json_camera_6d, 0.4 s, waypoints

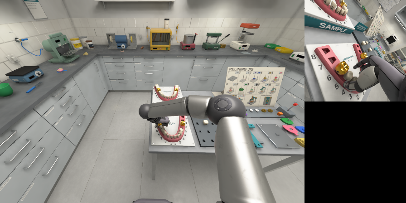R 60 146 618, 0 74 67, 94 -22 25, 28, tips 13 11 105, 13 67 105, 6 37 57, -8 35 50. Base. Camera 566, 0 -74 -67
{"arm": {"position": [0.060, 0.146, 0.618], "rotation": [-0.331, -0.635, 0.698, 0.943, -0.223, 0.245], "gripper": 0.028, "thumb": [0.013, 0.011, 0.105], "index": [0.013, 0.067, 0.105], "middle": [0.006, 0.037, 0.057], "ring": [-0.008, 0.035, 0.050]}, "base": [0.000, 0.000, 0.000]}

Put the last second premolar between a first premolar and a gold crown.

{"arm": {"position": [0.169, 0.104, 0.631], "rotation": [-0.704, -0.479, 0.525, 0.711, -0.470, 0.523], "gripper": 0.031, "thumb": [0.013, 0.009, 0.104], "index": [0.013, 0.068, 0.105], "middle": [0.006, 0.037, 0.061], "ring": [-0.008, 0.034, 0.056]}, "base": [0.000, 0.000, 0.000]}
